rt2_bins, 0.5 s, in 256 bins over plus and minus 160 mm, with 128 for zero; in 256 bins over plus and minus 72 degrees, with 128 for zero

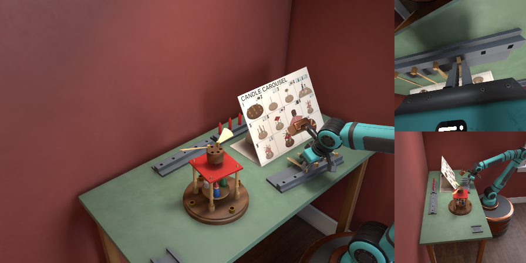R 368 4 52, 40 -8 -91, 21 98 0, 8. Camera -178 1022 961, 63 -55 -56, -68 -74 -4

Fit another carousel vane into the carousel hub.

0 140 150 175 128 127 128 255
